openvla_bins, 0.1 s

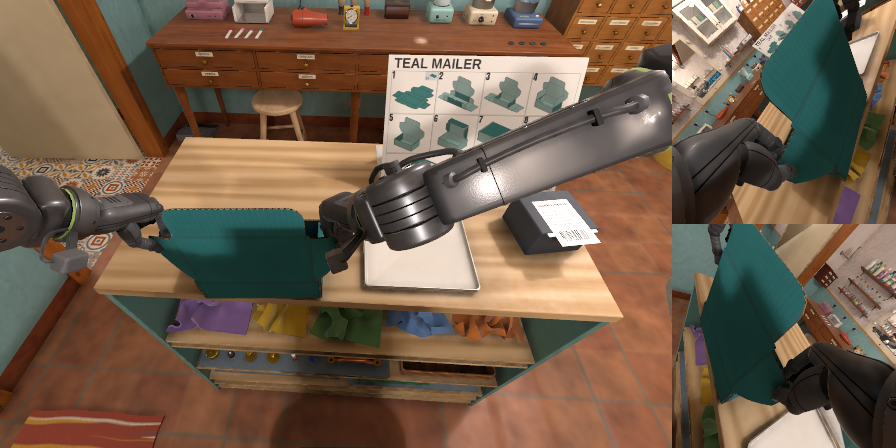R 2 28 488, -3 60 80, -54 -68 50, 0, tips 14 34 104, 20 44 105, 5 42 104, -8 34 48, -18 34 43. L -269 30 487, 3 61 79, -53 68 -50, 0, tips 13 -33 104, 21 -43 106, 5 -41 103, -8 -35 48, -18 -35 43. Base. Head 0 50. Camera 1380, 0 -64 -77

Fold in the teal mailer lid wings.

125 124 132 127 114 115 0 128 128 128 128 128 128 128 128 128 128 128 128 128 129 127 131 124 132 127 143 140 0 128 128 128 128 128 128 128 128 128 128 128 128 128 128 128 128 128 128 128 128
